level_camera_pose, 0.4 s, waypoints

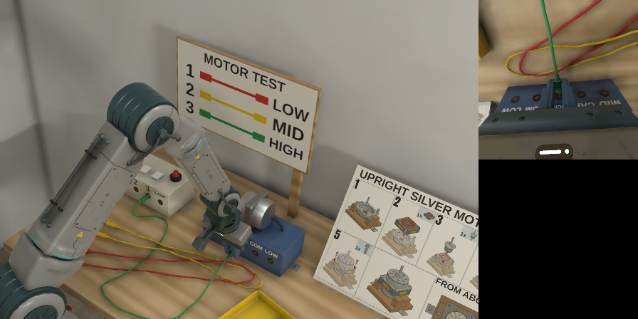R 39 1073 1063, 16 96 23, -82 0 57, 12. Base. Camera 1901, 3 60 80, 100 -5 0
R510768516516596523418500557012 B500500500

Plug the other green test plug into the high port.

R511768518516596523418500557000
